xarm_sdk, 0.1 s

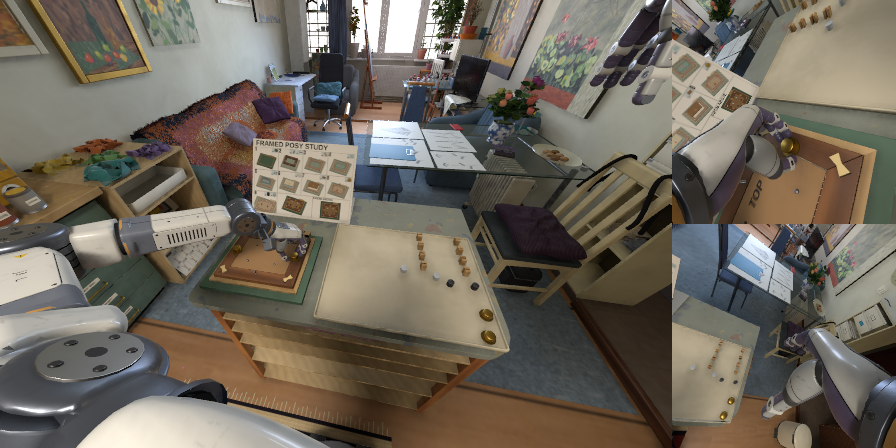R 591 -161 543, 0 0 -100, 100 0 0, 96, tips 15 -12 123, 21 106 124, 4 106 125, -13 107 122, -28 104 102. L 495 355 59, -1 0 -100, -89 46 1, 29, tips 15 -25 124, 24 -69 125, 6 -69 125, -10 -40 66, -21 -39 59. Base. Head 25 41. Camera 126 36 598, 68 32 -66, 42 -91 0
right.set_servo_cartesian([590.9, -160.6, 543.1, -180.0, -0.1, 90.0])
right.set_gripper_position(850)
right.move_thumb(14.9, -12.0, 123.1)
right.move_index(21.1, 105.6, 124.2)
right.move_middle(4.0, 106.3, 125.3)
right.move_ring(-12.5, 106.7, 121.6)
right.move_little(-28.1, 104.4, 102.2)
left.set_servo_cartesian([495.0, 355.1, 58.6, 179.5, -0.3, -117.5])
left.set_gripper_position(257)
left.move_thumb(15.1, -25.1, 124.2)
left.move_index(23.9, -68.7, 125.4)
left.move_middle(5.9, -69.5, 125.0)
left.move_ring(-9.8, -40.5, 66.0)
left.move_little(-21.5, -39.1, 59.5)
base.move(0.0, 0.0, 0.0)
head.move(24.8, 41.3)

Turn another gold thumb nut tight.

right.set_servo_cartesian([590.9, -160.8, 543.1, -180.0, 0.0, 90.0])
left.set_servo_cartesian([495.4, 353.6, 58.9, 179.7, 0.1, -99.2])
left.move_thumb(14.4, -25.0, 124.3)
left.move_index(23.9, -68.6, 125.5)
left.move_middle(5.9, -69.4, 125.2)
left.move_ring(-9.9, -40.5, 65.4)
left.move_little(-21.1, -39.2, 59.0)
